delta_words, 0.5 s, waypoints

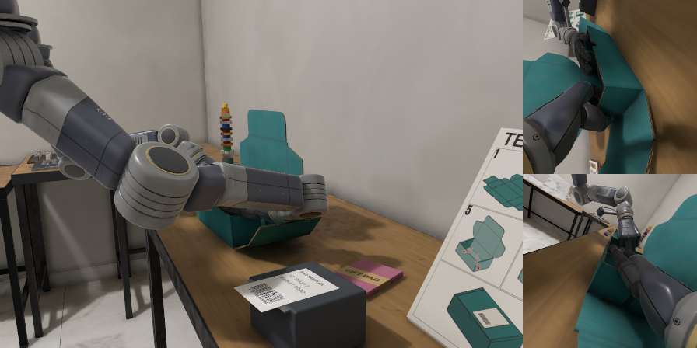R -47 327 928, -35 88 32, -36 -44 83, 29, tips 55 104 74, 26 143 97, 5 154 102, -18 145 97, -40 122 86. L -90 308 1122, 48 84 26, -49 2 87, 0, tips 9 -40 124, 25 -50 125, 1 -53 124, -10 -43 56, -22 -42 50. Base. Camera 1095, -1 20 98, 100 3 0

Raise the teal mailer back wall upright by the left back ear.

R right 9 down 13 away 5 tipaway 0 open 1t501500500i500500500m500500500r500499501l500500500 L left 1 down 13 away 2 tipleft 2t509470486i495511495m504512494r500500500l500500500 B500500500
